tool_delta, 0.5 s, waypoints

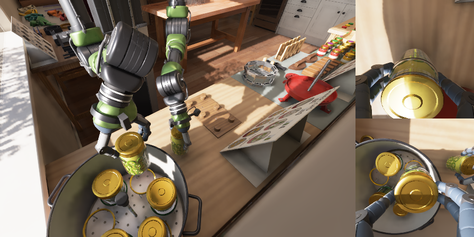R -134 356 242, 0 100 0, 71 -1 70, 65, tips 0 -39 144, 12 43 146, -12 42 147. L 2 541 391, 0 100 0, 45 0 -90, 70, tips 0 43 145, 12 -43 146, -12 -44 147. Base. Camera 641, -1 73 68, 100 2 0

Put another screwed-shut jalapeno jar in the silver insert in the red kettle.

R500493631501500516485t500531492i500473496m500473496 L499500515499499500485t500468492i500526495m500528495 B500500500
